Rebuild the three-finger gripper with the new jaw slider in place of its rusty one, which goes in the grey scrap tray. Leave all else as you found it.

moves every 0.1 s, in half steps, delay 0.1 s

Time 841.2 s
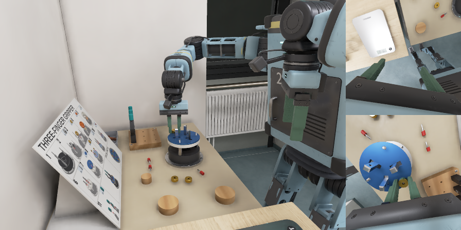C519 R498593461500600500400500503024e524514530 L562550362500600500530500595094e597512296

hold
R498500500500502500514
R498500500500502500509
hold
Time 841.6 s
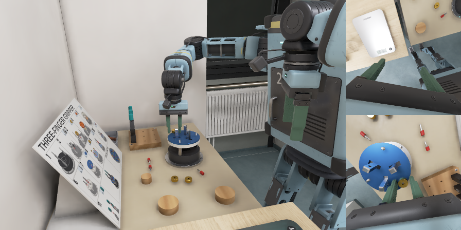C519 R497593461500600500400500504038e524514530 L562550362499600500530500595094e597512296

hold
hold
hold
hold
hold
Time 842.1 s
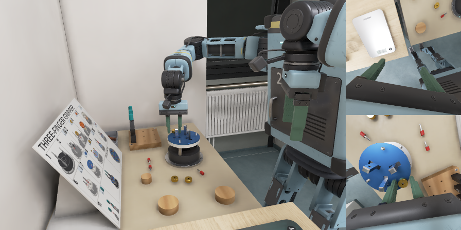C519 R497593461500600500400500504033e524514530 L562550362500600500530500595094e597512296

R500494500
R500480500500498500500
R492464498500490500500
R476448497500476500500
R461448489500454500500
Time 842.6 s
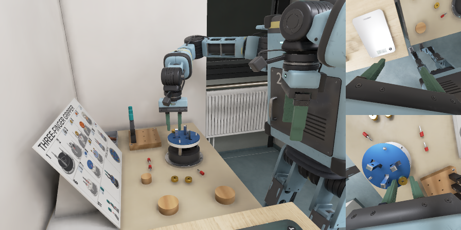C519 R496588461500600500400500499033e524511530 L562550362500600500530500595094e597512296

R448462476500430500500
R450478458502416500500
R465486437502410500500
R483496422500408500503e475496429
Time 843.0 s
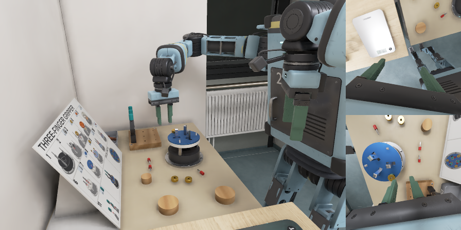C519 R486580454500600500415500448033e520510520 L562550362500600500530500595094e597512296

R495504415500408500500
R503512415500408502500
R512526419498406502500
R518538428498408500500
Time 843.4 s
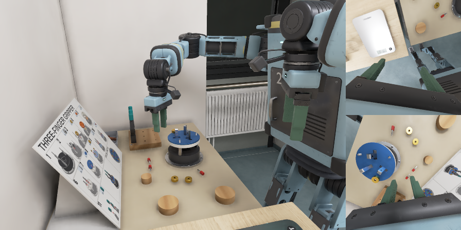C519 R485581438500600501460501409036e516510507 L562550362500600500530500595094e597512296

R523550435500408500500
R528556441500410502500
R531562446500410502500
R530564451500416500500
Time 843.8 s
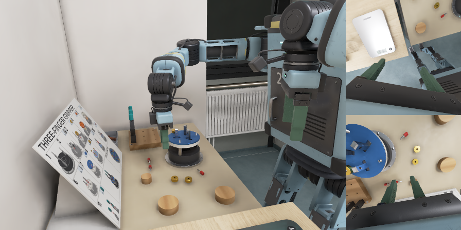C519 R490591424500600500527500404036e514517495 L562550362500600500530500595094e597512296

R526560459500428500500
R519554470498446500500e504524466
R513550480498464500500
R507540489500480500500
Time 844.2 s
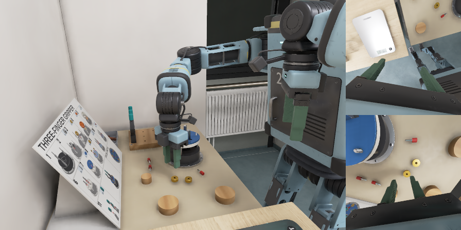C519 R496605414501600500575500433036e515525484 L562550362500600500530500595094e597512296

R505530495500490500500
R500516498
hold
R500500500
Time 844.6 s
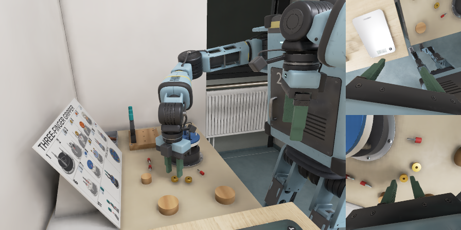C519 R497611413501600500579500439036e516528483 L562550362500600500530500595094e597512296

hold
hold
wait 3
R500514500
R500526500500500502500
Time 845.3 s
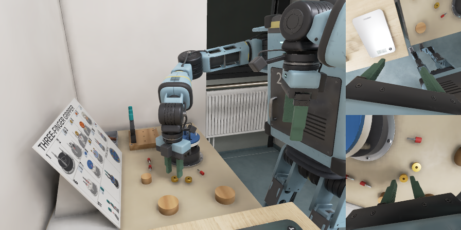C519 R497611413500600500579500439036e516528483 L562550362500600500530500595094e597512296

R502528500
R500520500500498500481
R500512500
hold
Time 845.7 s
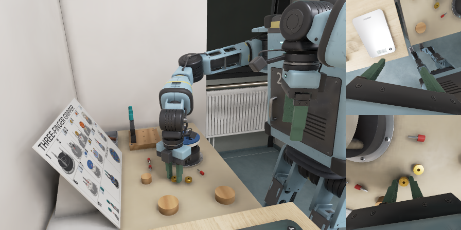C519 R497616413500600500579500439025e516531482 L562550362500600500530500595094e597512296

hold
R500500500
R500488500500498500500
R502470502500490500504
R501454506500464500500
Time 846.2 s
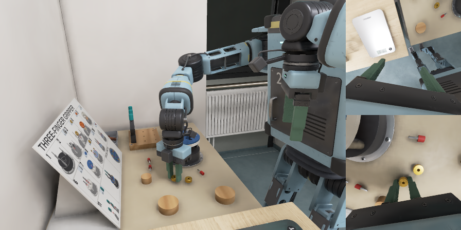C519 R497613413500600500581500442024e516529483 L562550362500600500530500595094e597512296

R501450513500438500500
R502454517500416500500
R504458519500406500500
R504460519502402500500
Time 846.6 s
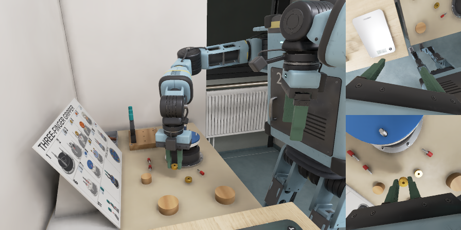C519 R497603417499600500600501496024e515523488 L562550362500600500530500595094e597512296

R504462517502400498500
R504464519500400498500
R506464520500400498500e498472526
R503462521500400500500
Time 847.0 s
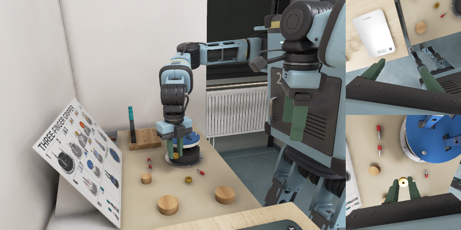C519 R498595421500600500576500565024e514518494 L562550362500600500530500595094e597512296

R503464521500402500500
R505464522500400500500
R507468524502400498500
R506472526500400498500
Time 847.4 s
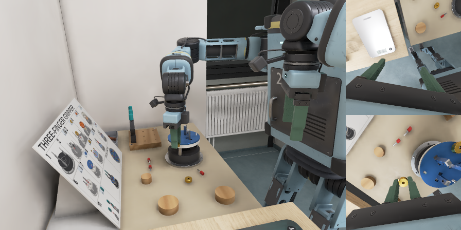C519 R500588426500600500512500599024e515514499 L562550362499600500530500595094e597512296

R505476530500400500500e505484532
R507480534500400500500e507482534
R506482536500402500500
R508490537500404498500
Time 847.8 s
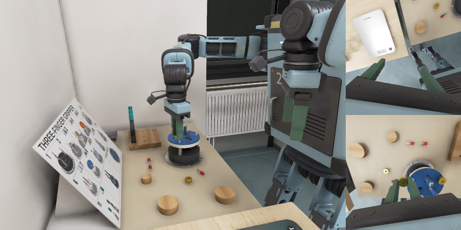C519 R501583433500600500441500581024e516511507 L562550362500600500530500595094e597512296

R507496534500410500500
R506514528502430500500
R504530519502452500500
R502534511500474500500
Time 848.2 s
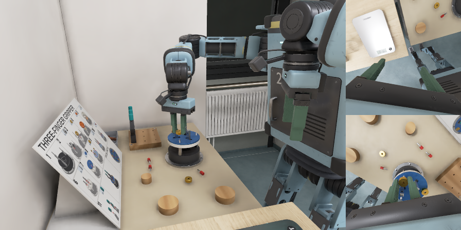C519 R502586439500600500408500540024e517512513 L562550362500600500530500595094e597512296

R501524504
R500512500
hold
hold
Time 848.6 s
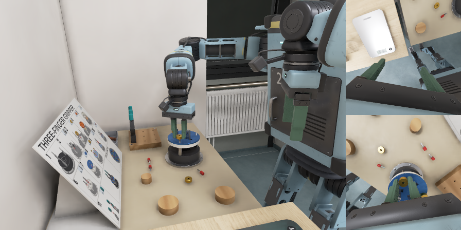C519 R502589440500600500407500536024e517514513 L562550362500600500530500595094e597512296

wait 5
R502498500500498500500
R502500500
R502504500
R500508500
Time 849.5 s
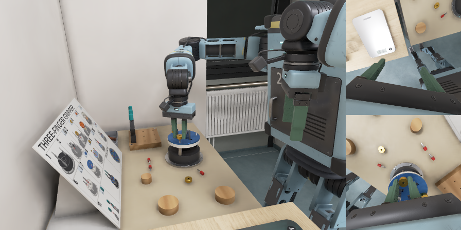C519 R503589440500600500406500535024e517514513 L562550362500600500530500595094e597512296

R500508500
R500508500
R500508500
R500506500
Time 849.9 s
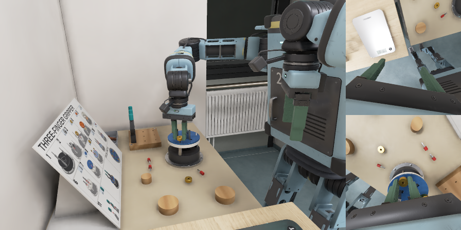C519 R503591439500600500406500535024e517515513 L562550362500600500530500595094e597512296

hold
hold
hold
R502502500502550500500e499494496
R502502500502598500500
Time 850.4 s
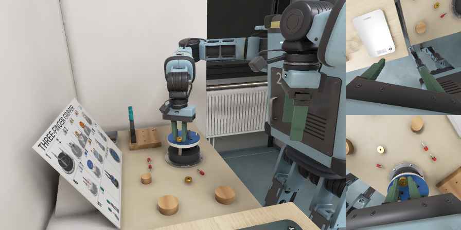C519 R502591439500600500408500539024e517515512 L562550362500600500530500595094e597512296

R502502500500616500500
R502502500500620500500
R502502500500622500500e500502500
R502502498500620500500
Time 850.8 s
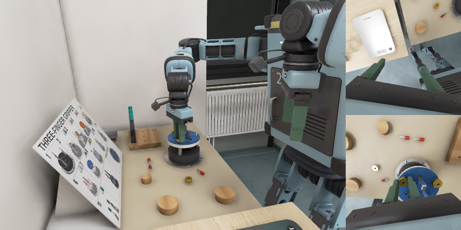C519 R502591439500600501460499592024e517516513 L562550362500600500530500595094e597512296

R502502498500618500500
R502502498498618500500e500502500
R502502498498620500500
R500502498500620500500
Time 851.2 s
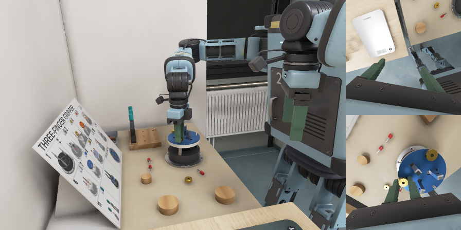C519 R502591440500600500555500583024e517516513 L562550362500600500530500595094e597512296

R500502498500620500500
R500502498498620500500e500502500
R500502498498620500500
R500502498500620500500
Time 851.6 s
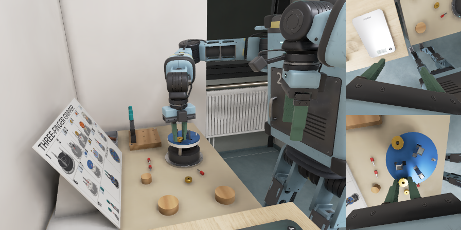C519 R503591440501600500600499509024e517516513 L562550362500600500530500595094e597512296

R498502498500620500500
R498502498500620500500e500502500
R498502498500620502500
R498502500500620502500
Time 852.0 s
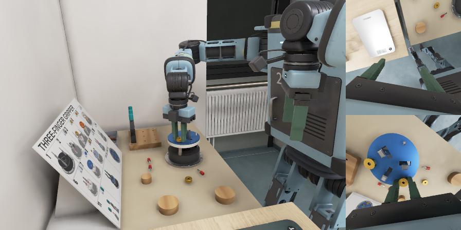C519 R503591439501600500570500428024e517517513 L562550362500600500530500595094e597512296

R498502500500620500500
R498502500500620500500e500502500
R498502500500620500500
R498502500500620500500
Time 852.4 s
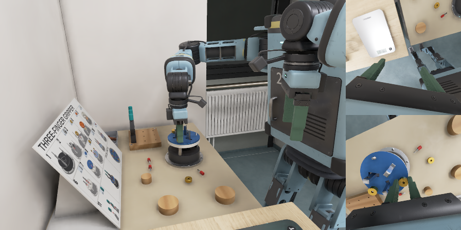C519 R503592439500600500499500400024e517518513 L562550362500600500530500595094e597512296

R498502500500620500500
R500502502500620500500e500502500
R500502502500618500500
R500502502502602500515
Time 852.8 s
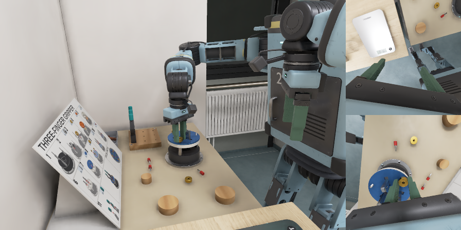C519 R503592439500600500415500447024e517519514 L562550362500600500530500595094e597512296

R500502502502522500507
R500502500500434500500
R500500498498392500500e500492498
R500500498500386500500
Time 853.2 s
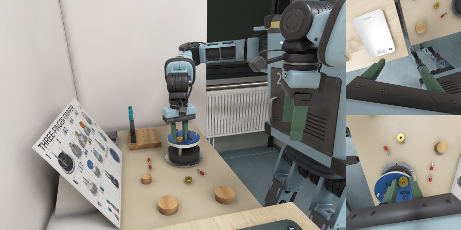C519 R502592440500600500411500454031e517520514 L562550362500600500530500595094e597512296

R498498498500384500500
R500502500500384500500
R500500500500384500500
R500500500500384500500e498490500
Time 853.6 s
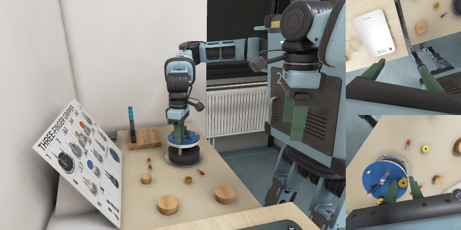C519 R502592439500600500477500403031e518519513 L562550362500600500530500595094e597512296

R500500500500384500500
R500500500500384500500
R500498500500386500500
R500500500500386500500
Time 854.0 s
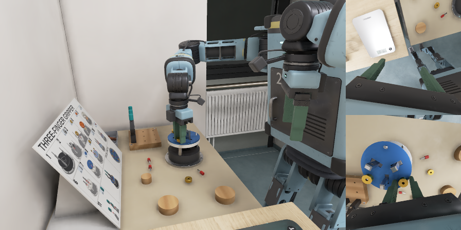C519 R502592439500600500568500427031e517518513 L562550362499600500530500595094e597512296

R500500500500384500500e500494498
R500500500500384500500
R500500500500386498500
R502502500500384498500
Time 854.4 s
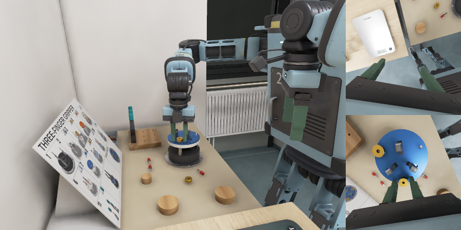C519 R502592439500600500600500493031e517517513 L562550362499600500530500595094e597512296

R500500500500384500500e498492498
R500500500500384500500
R500500500500384500500
R500500500500386500500
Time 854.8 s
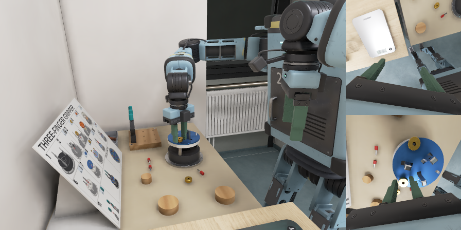C519 R503592439500600500569500572031e517516513 L562550362500600500530500595094e597512296

R500500500500384498500
R500500500500386498500e498494498
R500500500500384500500
R500500500500384500500
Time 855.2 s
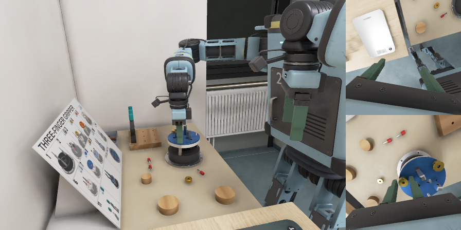C519 R503592439501600500491500600031e517516512 L562550362500600500530500595094e597512296

R498500500500384500500
R498500500500402500487
R500500500500480500500e500494498
R500500500500566500500
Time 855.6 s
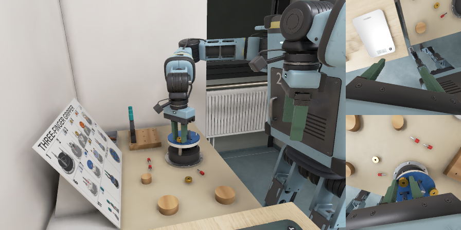C519 R502592439500600500420500560025e517515512 L562550362500600500530500595094e597512296

R502500500500608500500
R502500500500616500500
R502500500500616500500e500500500
R502500500500614500500
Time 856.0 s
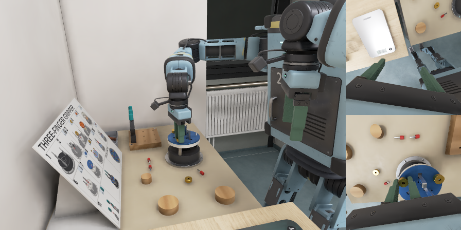C519 R502592439500600500474500597024e517516513 L562550362500600500530500595094e597512296

R502500500500616500500
R502500498500616500500
R502500498500614500500e500500500
R500500498500616500500
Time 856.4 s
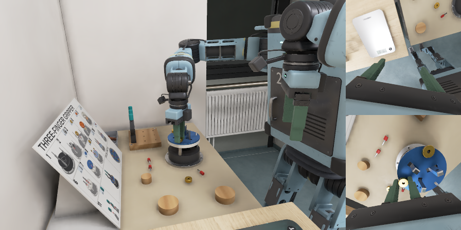C519 R502592440500600500565500576024e517516513 L562550362500600500530500595094e597512296

R500500498500616500500
R500500498500614500500
R500500498500616500500e500500500
R500500498500616500500
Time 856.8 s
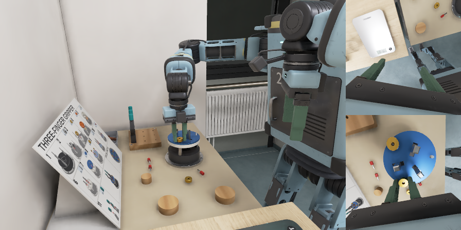C519 R503592440501600500600499500024e517517513 L562550362500600500530500595094e597512296

R500500498500614500500
R500500498500616502500
R500500498500616502500e500500500
R498502498500616500500
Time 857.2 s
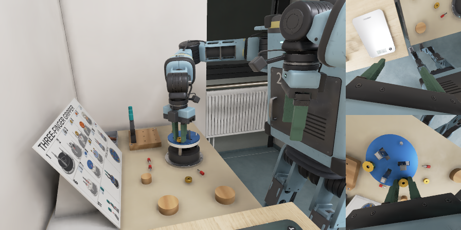C519 R503592440500600500564500424024e517518513 L562550362500600500530500595094e597512296

R498502498500614500500
R498502500500616500500
R498502500500616500500e500500500
R498502500500616500500
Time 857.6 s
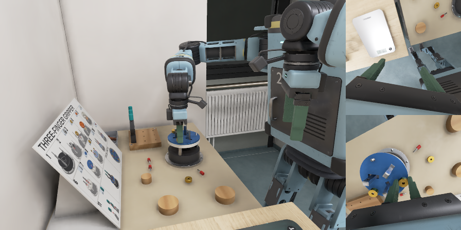C519 R503592439500600500495500400024e517519513 L562550362500600500530500595094e597512296

R498502500500616500500
R498502500500616500500
R500502500502616500500
R500502500502608500500e498500500
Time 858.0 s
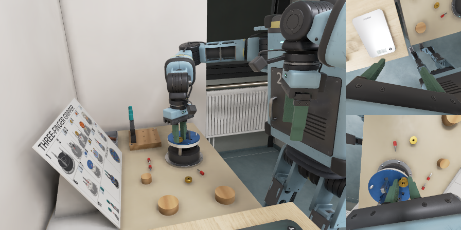C519 R503592439500600500414500448024e518520513 L562550362500600500530500595094e597512296

R500502500500568500500
R500502500500524500500
hold
hold
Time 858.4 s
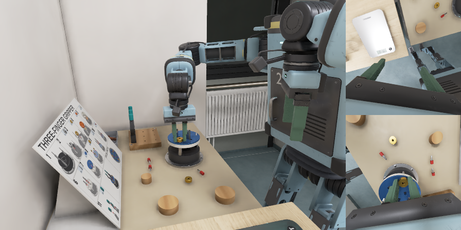C519 R503592439500600500401500487024e517520513 L562550362500600500530500595094e597512296

R500502500500452500514
R500502500500404500507
R500500500500384500500
R500498500500384500500e500490500
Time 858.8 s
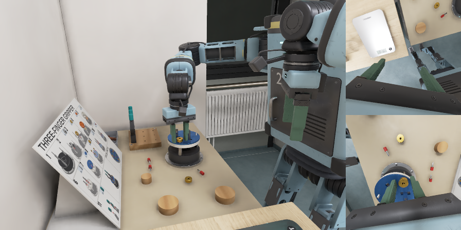C519 R503592439500600500411500454037e517520513 L562550362500600500530500595094e597512296

R500498500500384500500
R500500500500384500500
R500502500500384500500
R498500500500384500500e500494500
